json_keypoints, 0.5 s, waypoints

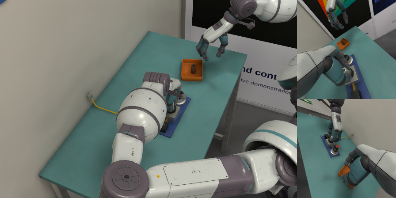R 629 -103 165, 0 0 -100, 50 86 0, 36, tips 21 30 153, 30 86 154, 5 86 154. L 594 175 84, 0 0 -100, -50 87 0, 31, tips 22 -34 153, 29 -84 154, 6 -86 154. Camera -91 823 1133, 54 -42 -73, -65 -75 -5
{"right": {"points": [628.8, -102.3, 284.7, 614.8, -126.8, 164.8, 643.0, -78.4, 164.7], "thumb": [21.2, 29.7, 152.9], "index": [30.2, 86.1, 154.3], "middle": [5.3, 86.2, 154.2]}, "left": {"points": [594.2, 175.2, 204.5, 581.7, 197.2, 84.5, 607.0, 153.4, 84.5], "thumb": [21.5, -34.3, 152.8], "index": [29.4, -84.2, 154.4], "middle": [5.6, -86.3, 154.3]}}

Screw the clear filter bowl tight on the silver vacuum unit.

{"right": {"points": [629.2, -101.5, 284.3, 615.1, -125.9, 164.4, 643.1, -77.7, 164.3], "thumb": [21.4, 30.3, 152.9], "index": [30.2, 85.2, 154.3], "middle": [5.3, 85.7, 154.2]}, "left": {"points": [596.9, 180.7, 203.6, 600.1, 198.4, 83.6, 594.2, 162.8, 83.6], "thumb": [22.7, -62.3, 143.9], "index": [28.8, -68.1, 150.0], "middle": [6.4, -74.8, 150.3]}}
